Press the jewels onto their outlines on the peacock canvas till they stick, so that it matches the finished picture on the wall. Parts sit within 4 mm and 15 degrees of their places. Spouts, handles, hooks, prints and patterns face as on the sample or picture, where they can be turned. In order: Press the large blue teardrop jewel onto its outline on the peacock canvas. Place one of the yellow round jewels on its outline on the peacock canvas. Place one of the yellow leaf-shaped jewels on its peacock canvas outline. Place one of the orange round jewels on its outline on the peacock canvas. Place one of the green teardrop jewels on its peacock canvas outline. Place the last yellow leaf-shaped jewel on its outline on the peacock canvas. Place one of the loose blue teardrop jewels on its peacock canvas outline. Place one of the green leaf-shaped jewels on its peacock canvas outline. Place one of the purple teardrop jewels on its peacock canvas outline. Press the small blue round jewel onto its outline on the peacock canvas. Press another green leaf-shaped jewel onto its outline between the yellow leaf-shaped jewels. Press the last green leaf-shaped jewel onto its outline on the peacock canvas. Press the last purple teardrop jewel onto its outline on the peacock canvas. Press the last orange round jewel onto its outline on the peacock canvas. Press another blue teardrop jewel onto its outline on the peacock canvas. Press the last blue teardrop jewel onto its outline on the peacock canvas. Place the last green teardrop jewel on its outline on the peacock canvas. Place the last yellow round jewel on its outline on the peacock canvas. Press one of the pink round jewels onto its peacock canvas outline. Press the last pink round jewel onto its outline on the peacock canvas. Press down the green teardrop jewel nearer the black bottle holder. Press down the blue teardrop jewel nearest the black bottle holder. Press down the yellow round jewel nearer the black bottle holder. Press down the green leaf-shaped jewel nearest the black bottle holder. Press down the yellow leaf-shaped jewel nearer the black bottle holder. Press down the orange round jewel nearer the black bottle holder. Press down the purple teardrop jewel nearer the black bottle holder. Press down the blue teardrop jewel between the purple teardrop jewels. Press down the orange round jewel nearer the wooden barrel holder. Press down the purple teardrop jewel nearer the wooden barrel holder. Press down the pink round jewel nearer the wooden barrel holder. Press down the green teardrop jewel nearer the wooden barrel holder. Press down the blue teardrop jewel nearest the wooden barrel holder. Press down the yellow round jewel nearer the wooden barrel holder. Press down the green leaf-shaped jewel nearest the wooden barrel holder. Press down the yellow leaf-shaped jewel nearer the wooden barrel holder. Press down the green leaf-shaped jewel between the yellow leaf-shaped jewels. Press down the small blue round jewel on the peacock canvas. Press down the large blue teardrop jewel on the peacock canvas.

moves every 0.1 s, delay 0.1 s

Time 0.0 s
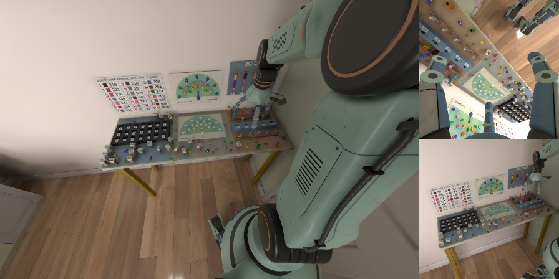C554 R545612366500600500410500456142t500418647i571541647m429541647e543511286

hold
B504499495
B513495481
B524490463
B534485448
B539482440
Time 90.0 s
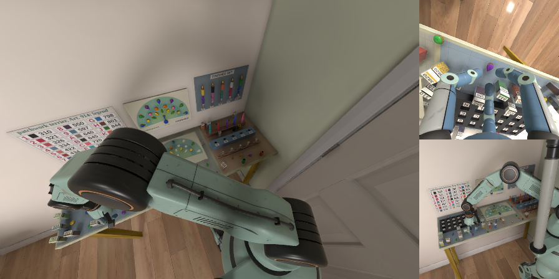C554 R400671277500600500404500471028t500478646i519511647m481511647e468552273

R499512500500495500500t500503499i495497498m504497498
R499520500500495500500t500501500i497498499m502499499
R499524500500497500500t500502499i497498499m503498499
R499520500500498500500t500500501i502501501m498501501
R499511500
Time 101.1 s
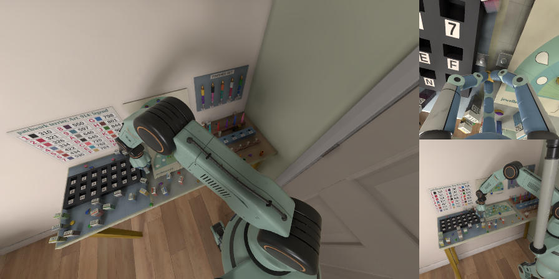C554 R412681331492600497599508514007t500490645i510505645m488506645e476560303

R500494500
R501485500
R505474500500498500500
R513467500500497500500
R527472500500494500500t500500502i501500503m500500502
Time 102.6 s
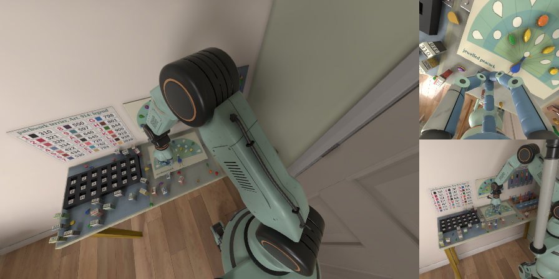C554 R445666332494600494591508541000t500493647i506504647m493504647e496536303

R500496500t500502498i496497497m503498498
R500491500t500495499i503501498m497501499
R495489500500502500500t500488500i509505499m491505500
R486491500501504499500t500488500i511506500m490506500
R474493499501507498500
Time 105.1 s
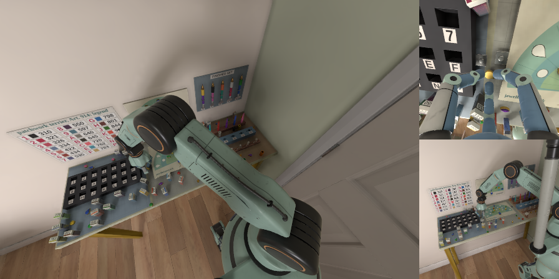C554 R412682331491599496600509500019t500482647i515508646m485509646e476561304

R500511499t500499500
R502511497501500498500i502501502
R504511495502500495500m499501501
R504512493502500493500m499503502
R504513493502500493500i501505503
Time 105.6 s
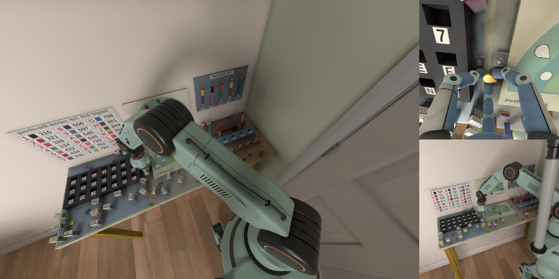C554 R412683331495600499600505500017t500482646i516505645m486506645e474562302

R504514494501499495500i501506504m497505503
R504515494m497506503
Rt500498501i501508504m496507503
Ri502509504m495507504
Rm495508504
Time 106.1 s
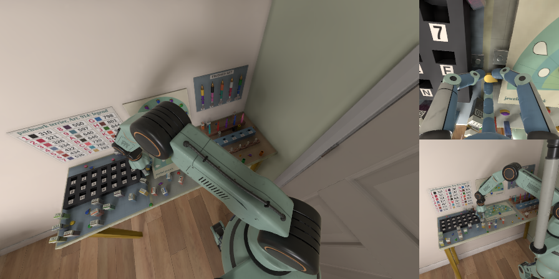C554 R412683330497600501600503500016t500483646i514507645m486506645e473562301

Rt500497502i504509504m494508504
R503514496m494509504
R502509497i505510504m493509504
R501503498t500496502m493509504
R501500499i505510504m492509504
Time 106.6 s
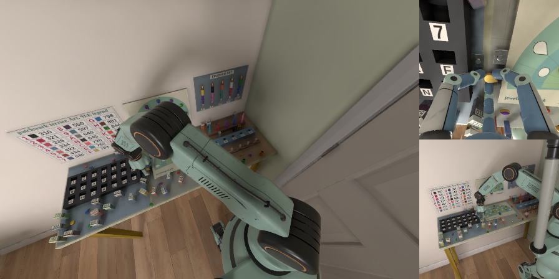C554 R413682330498600501600502500018t500483646i515508646m486509646e474562301

R501498499
R502499498500500499500t500497501i505506503m495504503
R503500497i504505502m497501501
R502502497i503504501m500497499
R502504498m501497499
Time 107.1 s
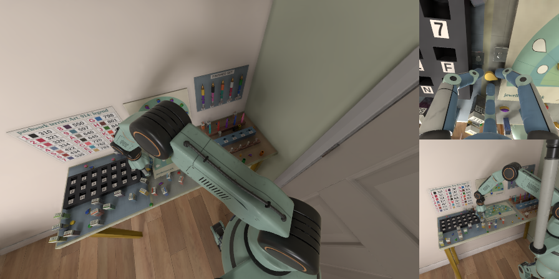C554 R414681329499600500600501500029t500479648i518511649m480515649e474561301

Rt500500499i502504500m503496498
Ri502504500m504496498
Rt500500499
Ri501504501
R501502500t500504500i496499500m505497499
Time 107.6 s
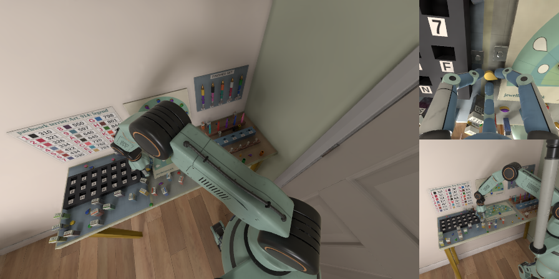C554 R414682329499600500600501500023t500481646i517510647m483510647e474561301

Ri495497500m505497500
R501500500t500504500
Ri496497498m502499499
Rt500502499i496497498m503498498
hold
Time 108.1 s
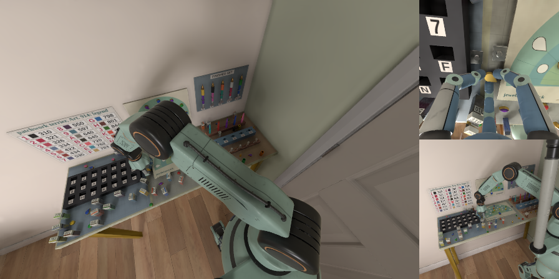C554 R414682329500600500600500500015t500484647i514508647m487507646e474561301

Rm502499499
R500501500i497498498
hold
hold
hold
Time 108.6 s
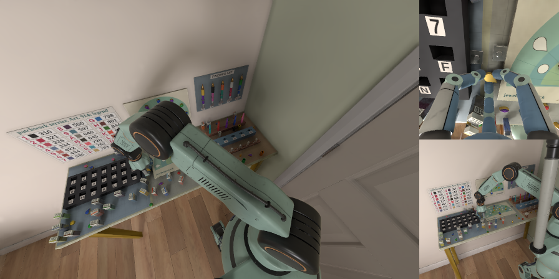C554 R414682329500600500600500500015t500484646i514508647m487507646e474561301

hold
R500499500
R500498500
R500497500
R500497500
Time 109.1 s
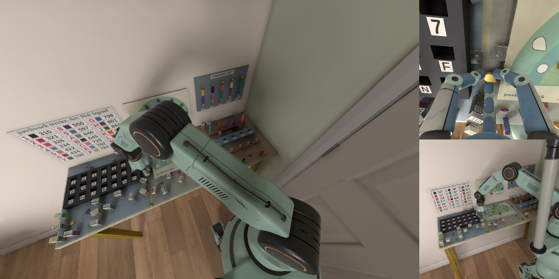C554 R414681329500600500600500500015t500484646i514508646m487507646e474561301

R500497499
R500498499
R500499500
hold
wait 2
R500494500i498499499
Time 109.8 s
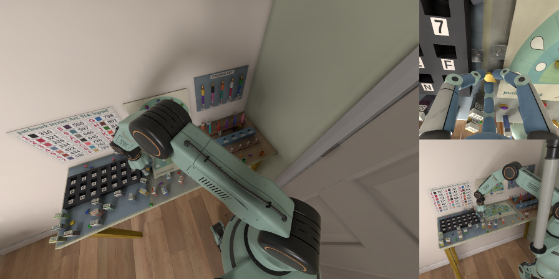C554 R414680329500600500600500500015t500484646i514508646m487507646e474560301

R501485500
R506475500500499500500
R512468500500498500500
R525472501500496500500
R537483502500493500500
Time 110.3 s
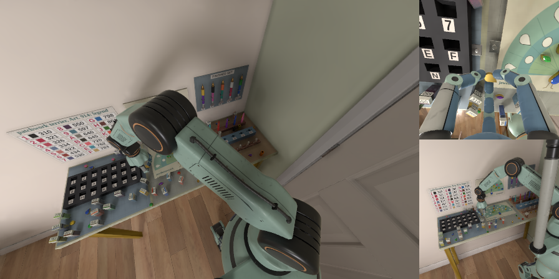C554 R420667329499600501600501504015t500484646i514508647m487507646e481549299

R549492503500491499500
R556498504500490499500
R560500504499489500500
R560500503499490500500
R559500503500490499500
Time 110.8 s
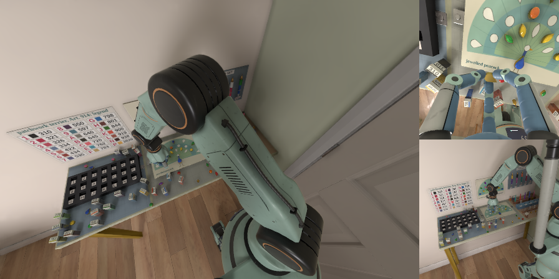C554 R450665332499600500597501523015t500484646i514508647m487507646e497534301

R558501504500489499500
R556502504500490499500
R551505503500491499500
R540515502500493499500
R529525502500495499500
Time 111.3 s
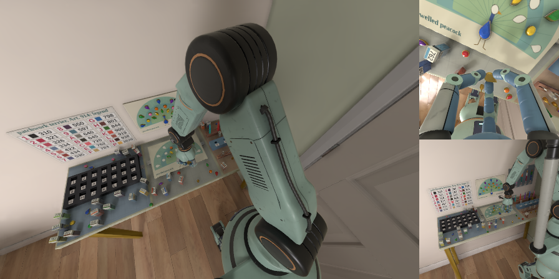C554 R477667334499600500592501539015t500484646i514508647m487507646e509529304

R516530501500497499500
R507529501
R503523500
R501514500
R500506500
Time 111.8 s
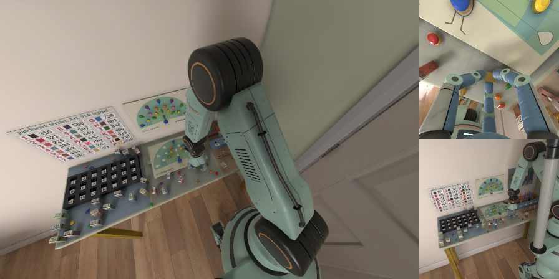C554 R484681334500600500591500542015t500484646i514508647m487507646e505537312

hold
hold
Ri499499500m501499500
Rt500499500i500499500m500499500
Rt500498500i502501500m498501500
Rt500496500i503502500m497502500
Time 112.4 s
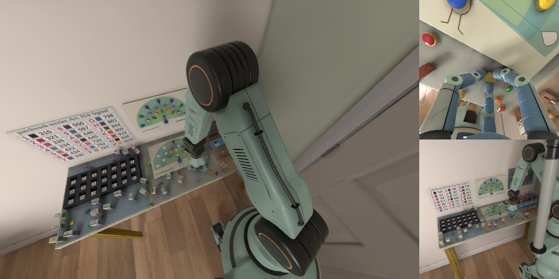C554 R484682334500600500591500542016t500483646i514508647m487507646e505537312

Ri503502500m497502500
hold
Ri502501500
Rt500499500i502501500m498501500
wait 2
Rm500501500
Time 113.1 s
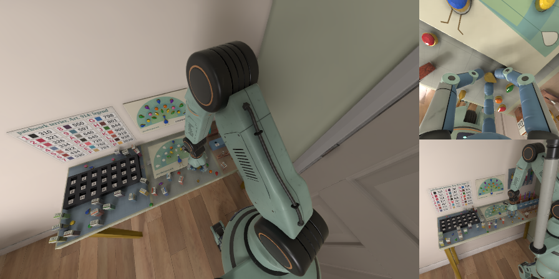C554 R484682334500600500591500542024t500480646i518511646m483509646e505537312

Ri500500501
R500497500m501500500
R500491500
R500489499500501500500m499500500
R501491498500504500500
R501492497500508500500
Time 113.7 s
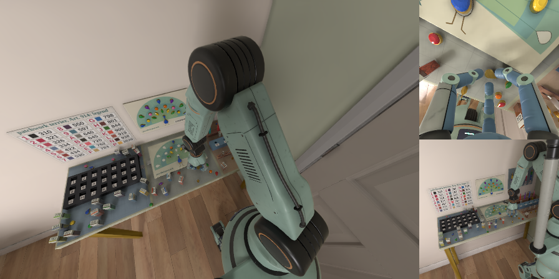C554 R484678334500600500592500539024t500480646i518511647m483510646e507534310

R502489496500512500500
R502489495500512500500
R501493496500509500500
R501496499500505500500
R500499500
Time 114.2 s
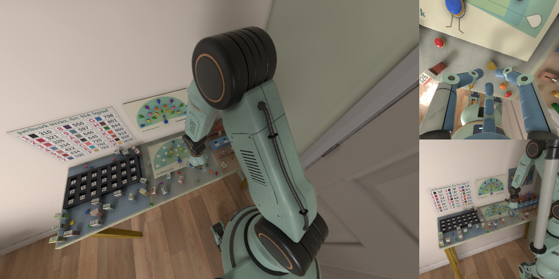C554 R485674332500600500597500523024t500480646i518511647m483510646e509530307

R500500500
hold
hold
R500499499500503500500t500504501i495497500m503498501
R501499497500508500500
R502499494500514500500t500505500i495497499m504498500
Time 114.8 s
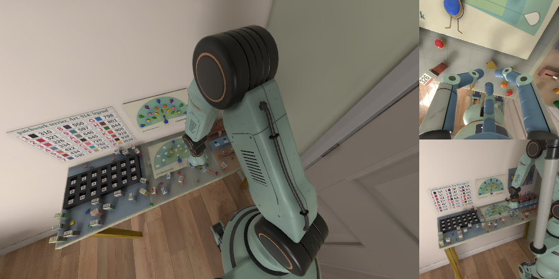C554 R485673331500600500599500514018t500483647i514508647m485508647e509530306

R502501493500518500500t500506500i495497500m505497500
R502506493500516500500t500506500i495497500m505497500
R503511495500513500500m505497500
R501511498500508500500t500507497i492495496m508495496
R501509499t500501500i499499500m502499500
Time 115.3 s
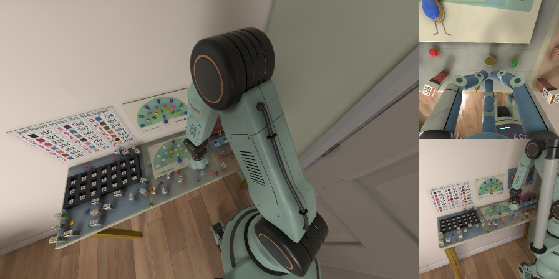C554 R486677328500600500600500491001t500491646i507504646m493504646e508532307

R500508500i501500500
R500508500m499501501
R500508500
R500507501
R499504503
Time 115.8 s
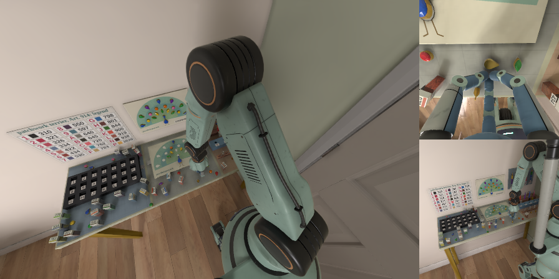C554 R486681329500600500600500491004t500490647i509505646m492505647e506535310

R497501505
R496500507
R497500508
R497500509
R496500509
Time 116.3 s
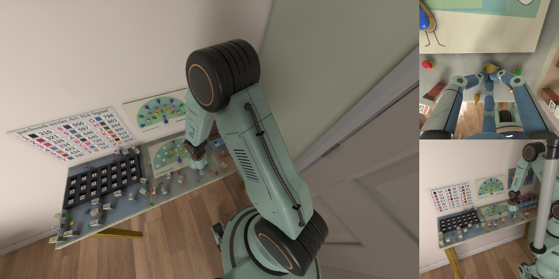C554 R484682332500600500600500491004t500490647i509505646m492505647e505536311

R496500509
R496500508
R497500507
R497500507
hold
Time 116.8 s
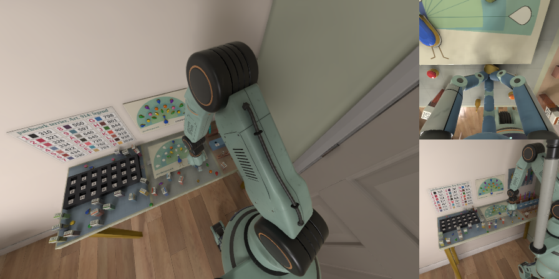C554 R482682337500600500600500491003t500491647i508506646m492505647e505537313

hold
R499496502t500499500
R499493502i502499501
R498492504
R498492506
